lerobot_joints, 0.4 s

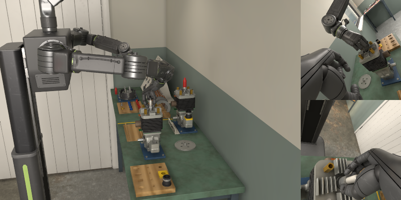R joints 85 15 -102 73 120 -72 -88, 480 4 239, 8 -9 -99, -73 67 -12, 17, tips 13 23 104, 20 52 105, 5 52 105, -8 34 55, -18 33 49. L joints 79 80 -94 114 129 -37 -61, 447 228 313, 12 -29 -95, -35 88 -31, 18, tips 14 -18 90, 14 -60 91, 5 -36 62, -8 -34 55, -18 -32 50. Torso joints 857. Base. Camera 230 -1392 776, 17 93 -34, 98 -18 -2
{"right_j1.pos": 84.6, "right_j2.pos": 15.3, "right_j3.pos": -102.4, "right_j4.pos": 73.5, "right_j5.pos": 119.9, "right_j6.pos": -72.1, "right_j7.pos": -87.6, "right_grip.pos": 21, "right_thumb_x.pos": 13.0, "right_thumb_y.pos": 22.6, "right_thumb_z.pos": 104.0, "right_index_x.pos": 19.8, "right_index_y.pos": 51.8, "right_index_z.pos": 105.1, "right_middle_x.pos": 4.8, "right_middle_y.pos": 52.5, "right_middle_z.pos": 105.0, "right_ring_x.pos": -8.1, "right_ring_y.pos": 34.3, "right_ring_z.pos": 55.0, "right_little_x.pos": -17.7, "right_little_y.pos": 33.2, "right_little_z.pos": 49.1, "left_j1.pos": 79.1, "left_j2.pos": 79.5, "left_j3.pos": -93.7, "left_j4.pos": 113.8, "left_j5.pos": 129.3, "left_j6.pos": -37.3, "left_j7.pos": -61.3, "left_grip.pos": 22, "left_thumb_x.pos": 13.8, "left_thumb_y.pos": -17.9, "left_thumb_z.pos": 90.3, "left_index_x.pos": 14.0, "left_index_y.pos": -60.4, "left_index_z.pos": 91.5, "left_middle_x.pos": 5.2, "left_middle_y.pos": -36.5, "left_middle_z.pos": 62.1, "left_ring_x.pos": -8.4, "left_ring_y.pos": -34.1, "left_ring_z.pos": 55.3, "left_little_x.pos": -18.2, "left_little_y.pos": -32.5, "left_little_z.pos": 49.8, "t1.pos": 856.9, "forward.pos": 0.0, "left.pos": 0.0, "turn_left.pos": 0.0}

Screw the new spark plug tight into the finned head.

{"right_j1.pos": 93.4, "right_j2.pos": 23.3, "right_j3.pos": -114.1, "right_j4.pos": 92.2, "right_j5.pos": 108.4, "right_j6.pos": -40.8, "right_j7.pos": -31.4, "right_grip.pos": 0, "right_thumb_x.pos": 14.0, "right_thumb_y.pos": 41.1, "right_thumb_z.pos": 98.5, "right_index_x.pos": 19.0, "right_index_y.pos": 45.0, "right_index_z.pos": 102.3, "right_middle_x.pos": 4.9, "right_middle_y.pos": 44.1, "right_middle_z.pos": 101.4, "right_ring_x.pos": -8.1, "right_ring_y.pos": 34.2, "right_ring_z.pos": 51.0, "right_little_x.pos": -17.8, "right_little_y.pos": 33.3, "right_little_z.pos": 45.9, "left_j1.pos": 79.5, "left_j2.pos": 79.6, "left_j3.pos": -93.6, "left_j4.pos": 113.8, "left_j5.pos": 129.3, "left_j6.pos": -37.7, "left_j7.pos": -60.9, "left_grip.pos": 23, "left_thumb_x.pos": 13.8, "left_thumb_y.pos": -17.8, "left_thumb_z.pos": 90.3, "left_index_x.pos": 14.1, "left_index_y.pos": -60.1, "left_index_z.pos": 91.4, "left_middle_x.pos": 5.2, "left_middle_y.pos": -36.5, "left_middle_z.pos": 61.7, "left_ring_x.pos": -8.4, "left_ring_y.pos": -34.2, "left_ring_z.pos": 55.3, "left_little_x.pos": -17.4, "left_little_y.pos": -32.7, "left_little_z.pos": 50.1, "t1.pos": 853.6, "forward.pos": 0.1, "left.pos": 0.0, "turn_left.pos": 0.0}
